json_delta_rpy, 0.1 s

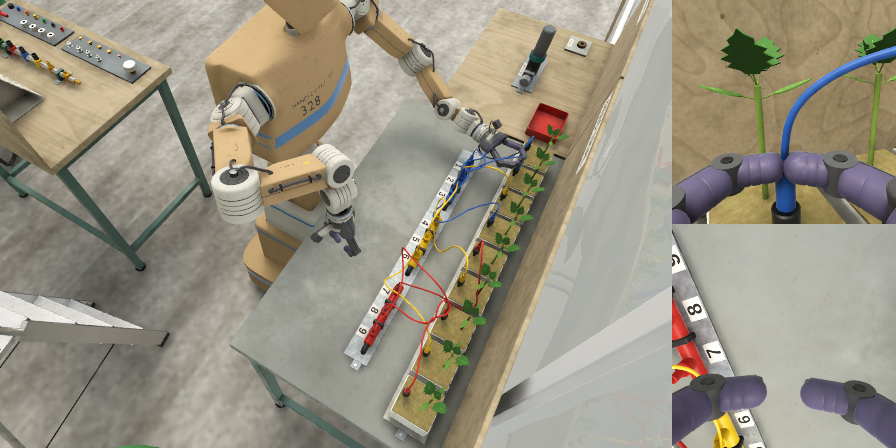R 362 -331 1040, 7 0 -100, -94 34 -7, 18, tips 0 -18 130, 0 17 130. L 676 228 987, 94 -34 1, -34 -94 0, 0, tips 0 8 130, 0 -8 131. Base. Camera 639 -831 2083, -27 45 -85, 86 51 0

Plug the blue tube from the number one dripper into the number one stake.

{"left": {"position": {"x": -0.2, "y": 0.1, "z": -0.9}, "thumb": {"thumb_x": 0.0, "thumb_y": 15.0, "thumb_z": 8.0}, "index": {"index_x": 0.0, "index_y": -21.0, "index_z": 14.0}}}
